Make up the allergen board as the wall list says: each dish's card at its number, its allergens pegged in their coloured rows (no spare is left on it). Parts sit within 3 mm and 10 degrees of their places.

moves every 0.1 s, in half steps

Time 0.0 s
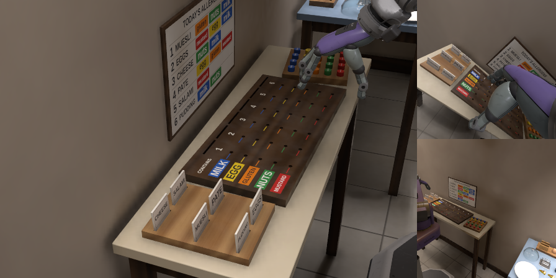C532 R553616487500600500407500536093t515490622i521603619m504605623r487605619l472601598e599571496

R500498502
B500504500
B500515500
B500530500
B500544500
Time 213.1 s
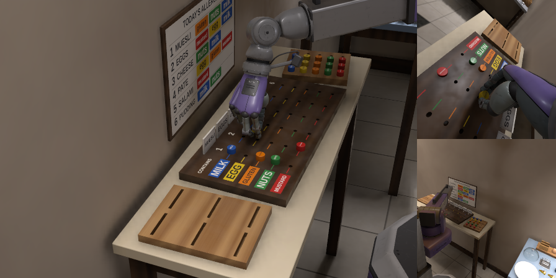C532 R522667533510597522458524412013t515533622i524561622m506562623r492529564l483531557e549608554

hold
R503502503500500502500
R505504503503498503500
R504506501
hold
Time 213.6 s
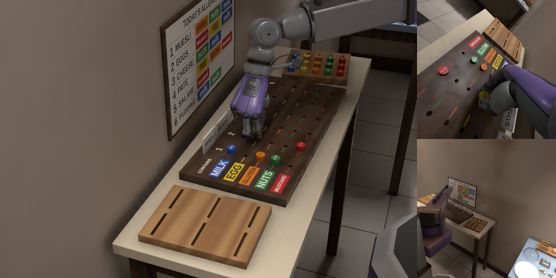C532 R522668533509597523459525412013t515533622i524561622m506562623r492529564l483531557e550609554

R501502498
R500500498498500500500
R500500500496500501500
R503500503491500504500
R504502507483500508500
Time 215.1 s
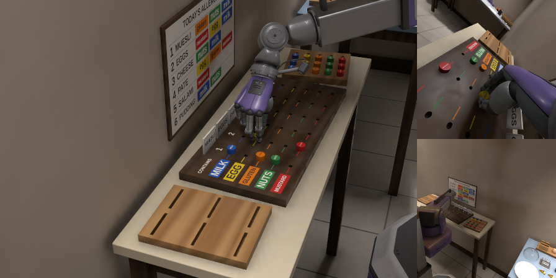C532 R523671535499600501457500410013t515533622i524561622m506562623r492529564l483531557e556616565

hold
R502496501t500506499i499497500m500496499r500500499
Rt500501500i500501500m500501500r500500501
Rt500499500r499500500
Rr500500499
Rt500499500i500502500m500500499r500500499
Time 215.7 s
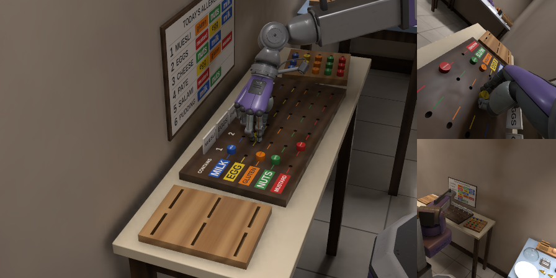C532 R523671535499600501457500410016t515532622i524562623m506564623r492529565l483531557e556616565

R502496501t500499500i500503500m500501500
R502492501t500495500i500506500m500506500r500500501
R502486501t500491500i500509500m500509500r500500503l499501504
R503474503t500491500i500509500m500509500r499502509l499500506
R505464511m500505500l500500510
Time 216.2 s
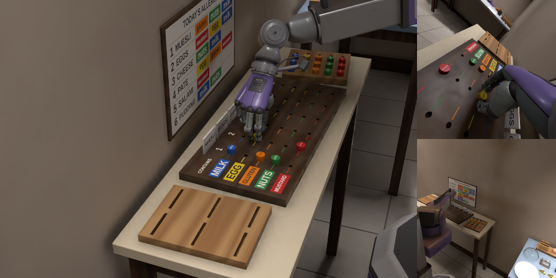C532 R523669535499600501457500410033t515524622i524571623m506572623r492529568l482532560e556614566

R512464534500498500500i500502500r499502508l500501507
R521472561r500501505l500501506
R530482589500496500500l500501502
R535492611500494500500r500500502l500500502
R540498622500494500500l500500503
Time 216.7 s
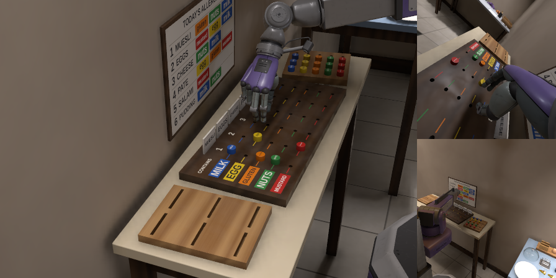C532 R528663550498600501459500409037t515521622i524574623m507574623r492531577l482532568e561609579

R540500624500494500500
R540498624500494498500
R540498622501494498500
R540498624501494498500
R540500622502494500500
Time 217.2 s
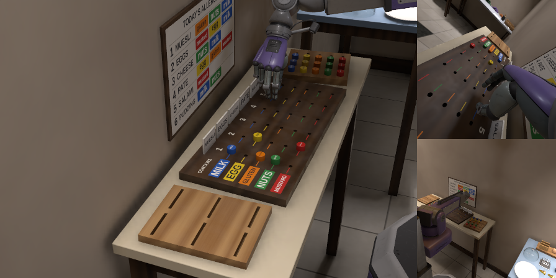C532 R536664576499600500463500407037t515521622i524574623m506574623r491531578l482532570e569609603

R540500624502494500500
R540498624500494498500
R540498624500494498500
R539498624501494498500
R540500624502494500500
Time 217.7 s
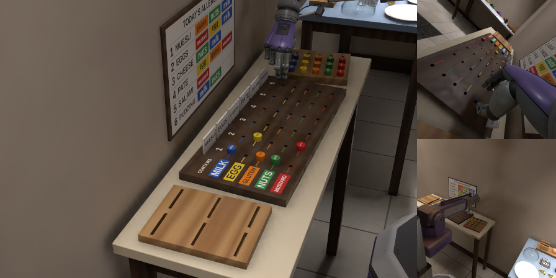C532 R545664605499600499468499405037t515521622i524574623m506574623r491531579l482532570e575609628

R540498624502494500500
R540498622501494498500
R538498622501494498500
R537500619501494498500
R535502611502494500500
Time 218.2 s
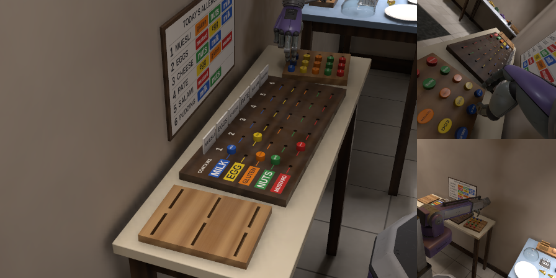C532 R555664637499600500473499404037t515521622i524574623m506574623r491531579l482532570e581609652

R528508590
R523512569500496500500
R515516544
R508512523
R504508509
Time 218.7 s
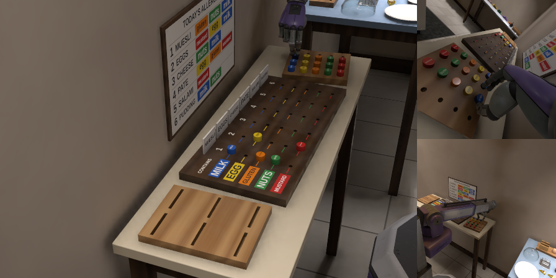C532 R560666652499600499475499403037t515521622i524574623m506574623r491531579l482532570e584612666

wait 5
R500498500
hold
hold
hold
R502504500501500498500t500504500i500496500m500497500
R500510498t500505500i500495500m500495500
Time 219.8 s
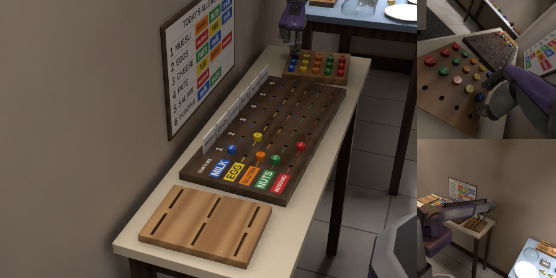C532 R560667652500600500475500403036t515522622i524573623m506573623r491531579l482532570e583613666

R500518498t500505500i500495500
R500520500t500505500i500495500m500495500
R502518500t500504500i500495500m500495500
R502510500t500504500i500494500m500495500
Rt500504500i500494499m500495500
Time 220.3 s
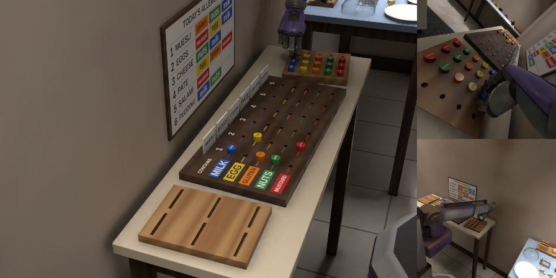C532 R559671652501600500475500403022t515529622i524565623m506566623r491531579l482532570e583616665

Rt500505500i500495499m500495500
Rt500505500i500496499m500495500
Rt499500500i500503501m500497500
Rt500506498i499501500m500498499r500500499
Rt501511496i499497500m499496498r500499496l501500497
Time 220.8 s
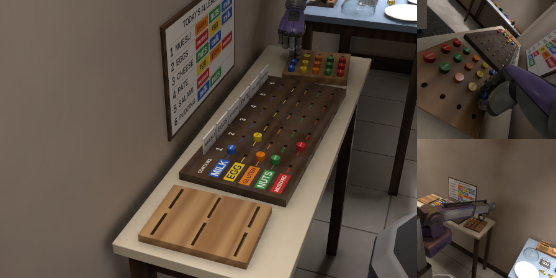C532 R559671652501600500475500403016t515531623i524563623m507562623r491531578l482532570e583616665

Ri499496499l502499496
Rt500507498i500497500r500499496
Rt500508497i499497499m500494497r500499496l501499496
Rr500499496l501499496
Rt500510497i499495499m500493498r500499496
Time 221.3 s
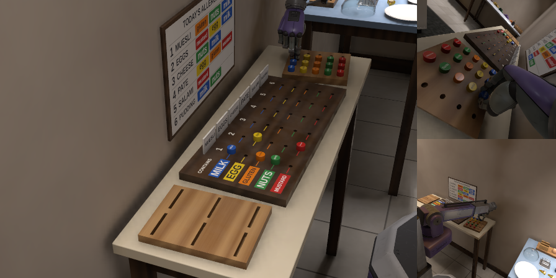C532 R559671652501600500475500403014t516533622i523562623m506562623r492530574l483531565e583616665

Rr500499496l501500496
Rm500493498r500499496
hold
Rr500499496l500500497
hold
Rt501512496r500500496
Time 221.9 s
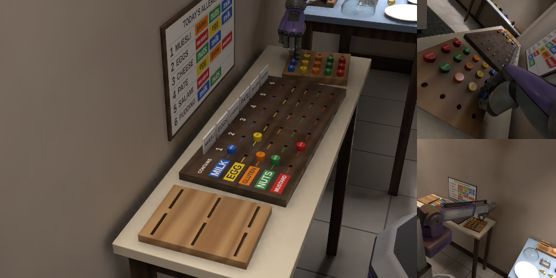C532 R559671652501600500475500403014t515532622i523561623m506561623r492528567l483530558e583616665

hold
Rm500493497
Rr500501498
Rt501513496
Rm499492497r500501498
R500492502r500500497
R500482502i499495499
R502466500t501514495m500492496
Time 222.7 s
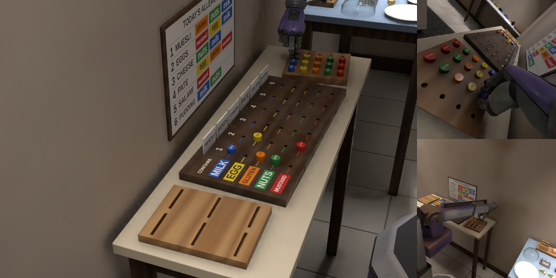C532 R559671652501600500475500403013t515533622i523561623m506561623r492529564l483531557e583615665

R501458494
R496456483
R485464463502502500500
R476478434504502499500
R465490408506504499500
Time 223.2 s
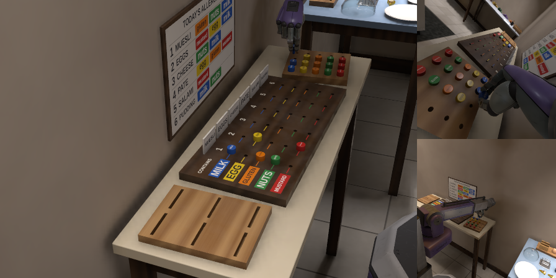C532 R557662645501600502475502403013t515533622i523561623m506561623r492528564l483530557e581608659

R460496394506506499500
R457498389506506499500
R456498385506506499500
R456498385506506499500
R456498385506506501500
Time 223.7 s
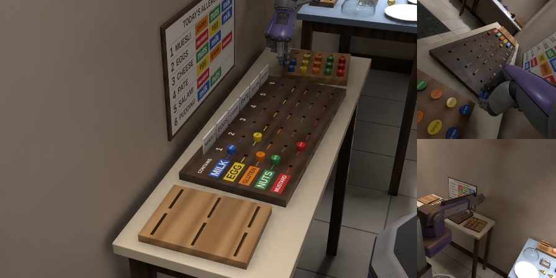C532 R546662619503600507470508405013t515533622i523561623m506561623r492528564l483530557e573606634

R456498385506506501500
R456498387504506499500
R456500385504506499500
R456500385506506499500
R456500385506506499500
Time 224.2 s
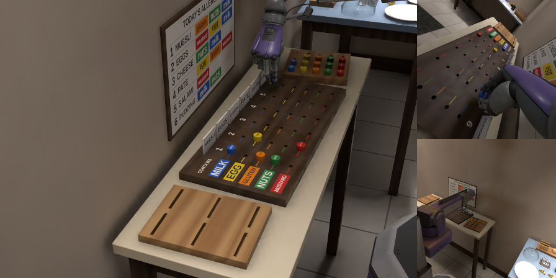C532 R535662592505599513466514407013t515533622i523561623m506561623r492528564l483530557e563605609

R456498387506506499500
R456498385504506499500
R456498385504506499500
R456498385506506499500
R456498387506504499500
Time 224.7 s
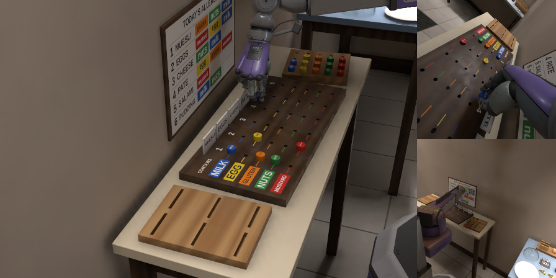C532 R525662565508598518462519410013t515533622i523561623m506561623r492528564l483530557e553604583

R457498389506504499500
R458498397504506499500
R466498410504506499500t500514496
R472498427
R482504451502502501500
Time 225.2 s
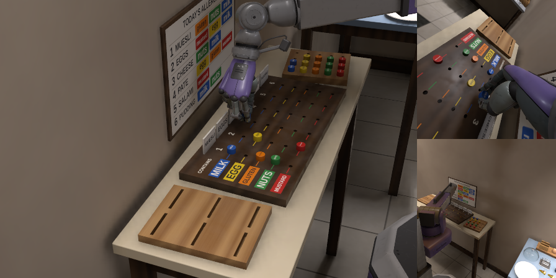C532 R515662541511597522459524412013t515533622i523561622m506561623r492528564l483530557e543604561

R489516472
R497524486
R501526498
R502518501
hold
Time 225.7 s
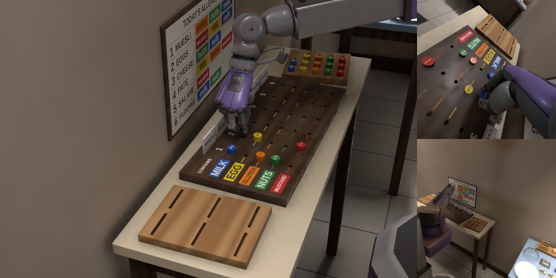C532 R514667537510597522458524412013t515533622i523561622m506561623r492528564l483530557e541608557

R502502501
hold
hold
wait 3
R500500500500500498500
R500502500497500497500
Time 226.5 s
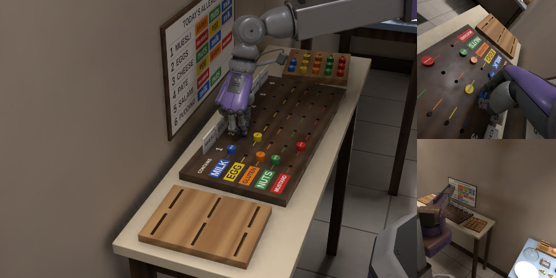C532 R513668537511597522458525412013t515533622i523561622m506561623r492528564l483530557e541609557

R500504500
R502502500
R501500498
R501500496
R500500500496500501500
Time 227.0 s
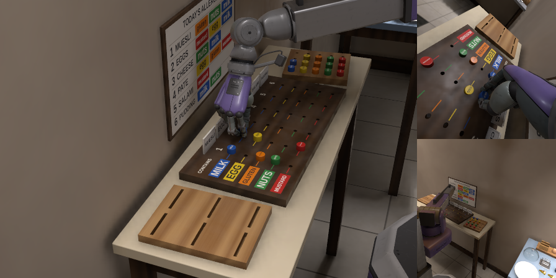C532 R513669536512597521459524412013t515532623i523560622m506561623r492528564l483530557e540610557

R500502502493500504500
R504502507483502508500
R506504509476502512500
R507506513472500513500
R507508513474500512500
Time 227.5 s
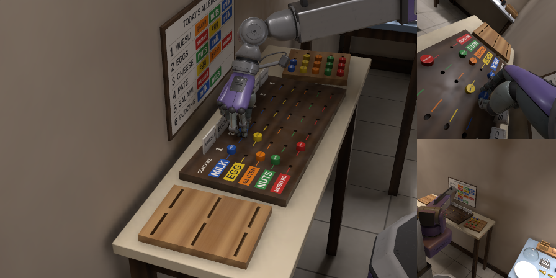C532 R514670538505600506457507410013t515532623i523560622m506561623r492528564l483530557e544613564

R504508509482500509500
R503506505
R502502501497500503500t501515494i500496499
R502500501
hold
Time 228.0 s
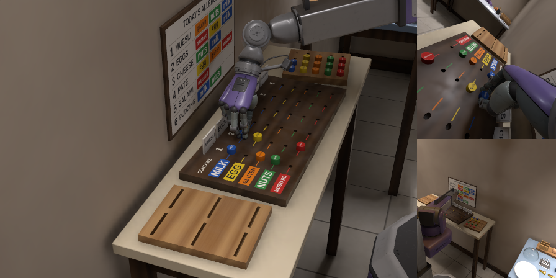C532 R514671538501600499457500410013t515533622i524560622m506561623r492528564l483530557e547616569

hold
R502496501t501511496i499497499m500493497r500500499
Rt500504499i500499500m500498499l501500500
Rt500499500i500501500m500501500r499500500l499500500
Rr499500500l500500501
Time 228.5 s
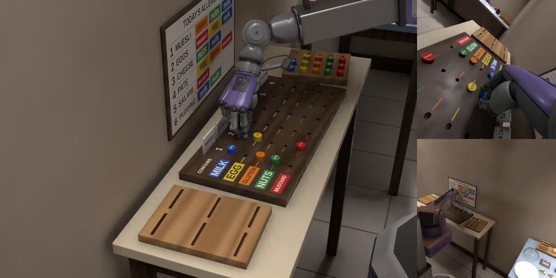C532 R514671538501600499457500410016t515531622i524561623m507563623r492528564l482530556e547616569

Rt500499500i500501500m500501500r500500499l500500501
R502496501i500501500r501500500l501500500
R502492501t500497500i500503501m500503500
R502486501t500494499i500507500m500506499r500500503l501500504
R503474503t500492500i500510500m500509500r499499505l500500505
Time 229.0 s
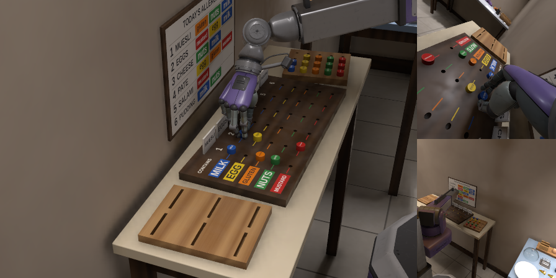C532 R514670538501600499457500410025t515527622i524566623m507567623r493528566l483530558e547615569

R507466511t500493500i500510500m500508500r499502508l500501510
R519464528500498500500i500506499r499501506l499501506
R535472551i500503499l500501504
R553484574500496500500r500501503l500501502
R563492592500496500500r500502504l500501502
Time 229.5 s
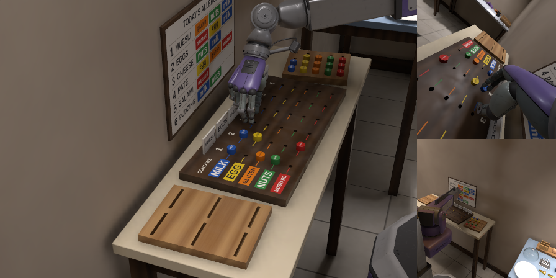C532 R521664549501600499459500409038t515521622i524574623m507574623r492530575l482531566e552610576

R570496600500494500500r500501503l500501502
R568498601500494500500r499501503l500501505
R568498601500494500500
R568498601502494500500
R570498602502494500500l500500501
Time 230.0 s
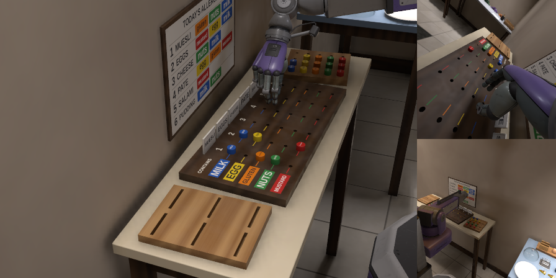C532 R537664572500600499463500407038t515521622i524574623m507574623r491531579l482532570e567610596

R571498604501494498500
R571498604500494498500
R568498603500494500500
R568498603
R568498603502494500500
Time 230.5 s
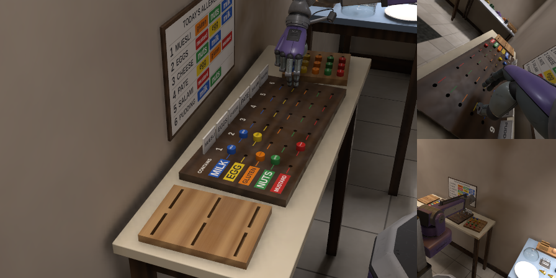C532 R552664594500600499466499406038t515521622i524574623m507574623r491531579l482532570e581609616

R571500604
R570500602502494500500
R571500604502494500500
R568498603502494500500
R568498603501494498500
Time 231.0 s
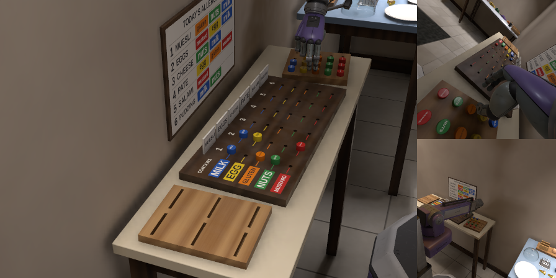C532 R570664621499600500471499404038t515521622i524574623m507574623r491531579l482532570e595609636

R568500601501494498500
R565500597
R562502592502496500500
R549506576502496500500
R539512558
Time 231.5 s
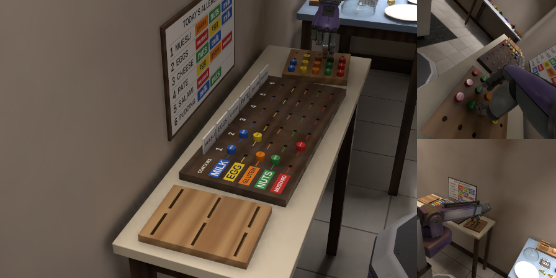C532 R583664641500600500474500403038t515521622i524574623m507574623r491531579l482532570e606609653

R524516538
R513514521500498498500
R504508507
hold
hold
R502500500
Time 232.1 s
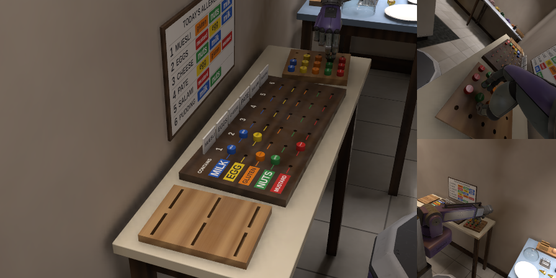C532 R586667645500600500475500403038t515521622i524574623m507574623r491531579l482532570e608612658

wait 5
R500500500
hold
hold
hold
R500504500t500504500i500497500m500496500
R500508500502500501500t500506500i500496500m500495500
R500516498i500496500m500495500
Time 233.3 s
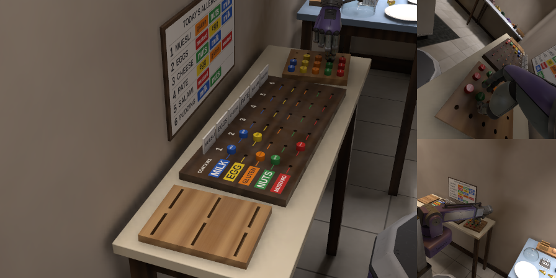C532 R585668645500600500475500403030t515525622i524572623m507570623r491531579l482532570e608612657

R501520498t500505500i500496500m500495500
R502518500t500505500i500496500m500495500
R500510500i500496500m500495500
Rt500505500i500496500m500495500
R500500500t500505500i500496500m500495500
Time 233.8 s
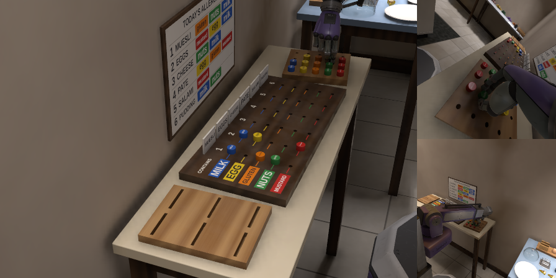C532 R585671645500600501475501403018t515531622i524566623m507563623r491531579l482532570e607615657

Rt500500499i500496500m500495500
Ri500495500m500499500
Rt500499499i500495499
Ri500495499
Rt500502500i499500500m500498499
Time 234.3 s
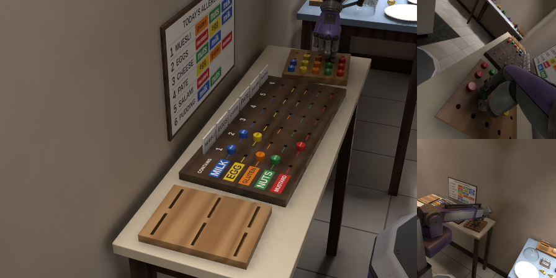C532 R585671645500600501475501403016t515529622i524560622m507561623r491531579l482532570e607615657

Rt501508498i499498500m500495499r500499497l501500499
Rt502513496i499496499m499493497r501499496l501499496
Rt501510497m499495498l502499496
Ri499495499m499494498r500499496l502499496
Rr500499496l502500496
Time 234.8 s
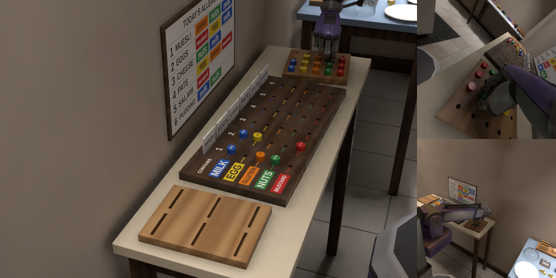C532 R585671645500600501475501403014t515531622i524561623m506559623r492530575l484531565e607615657

Rr500499496l501499496
Ri499495499m500496498r500499496l501499496
Rt500510497r500499496l500499496
hold
Rr500499496
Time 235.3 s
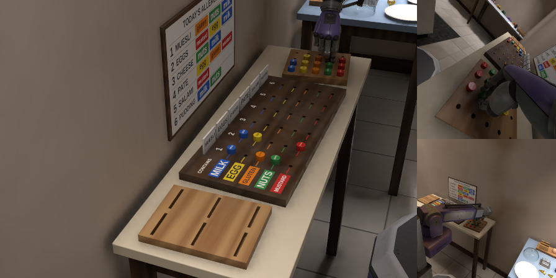C532 R585671645500600501475501403014t515531622i524560622m506559623r492529570l484530559e607615657

Rr500499496l500501498
hold
Rr500500496
hold
R502496500
R502492500
R502482500
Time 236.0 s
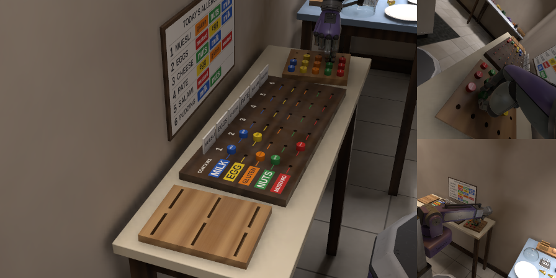C532 R585671645500600501475501403014t514531622i524560622m506559623r492528566l483531557e608615657

R500468500
R499458494
R494458485
R487466462502502500500
R476478436504504499500
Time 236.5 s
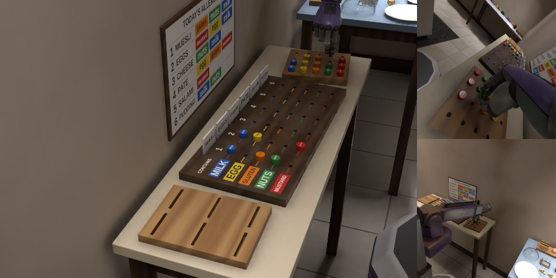C532 R584662640500600502475502403014t514531622i524560622m506559623r492528566l483531557e607608654

R468490411506506499500
R460496396506506499500
R459498389506506499500t501511497i499495499m500495498r500501498
R456498387506506499500t501512496i499494498m500494498
R458500387506506499500t501514495i499493498
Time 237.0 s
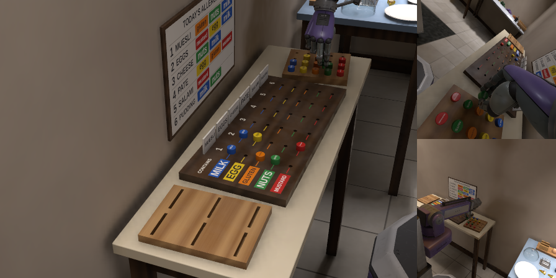C532 R574661616503600508470508405013t514532622i524561622m506559623r492529565l483531557e601605632

R458500387506506499500r500500498
R458500387506506499500t501513496m500493497
R456498387506506499500
R456500387506508499500
R457500389506508499500
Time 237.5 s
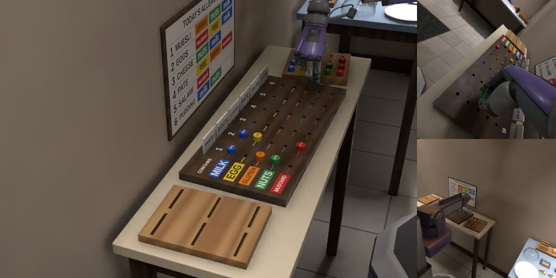C532 R565662591505599513466514407013t514532622i524560622m506559623r492529565l483531557e592604608

R459500389506506499500
R456498387506506499500
R456498387506506499500
R457498389506506499500
R457500391504506499500
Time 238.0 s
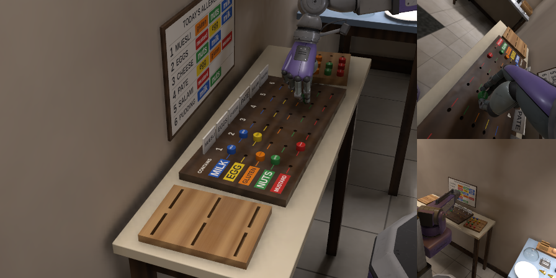C532 R553662562509598519462521410013t514532622i524560622m506559623r492529565l483531557e582603583

R460500396504506499500
R466500410504506499500
R472500429504504499500
R480506451502504500500
R489516474t501509497i499495499m500495498
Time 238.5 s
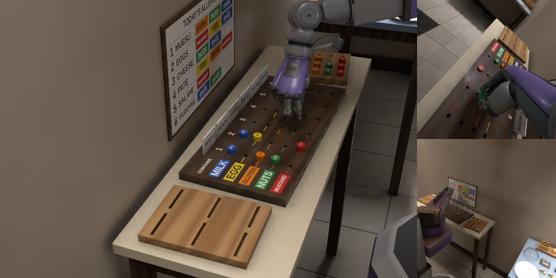C532 R546663544511597522458525412013t514532622i524560622m506559623r492529565l483531557e574604565

R497524488
R501526498
R500518500
R500510502
hold
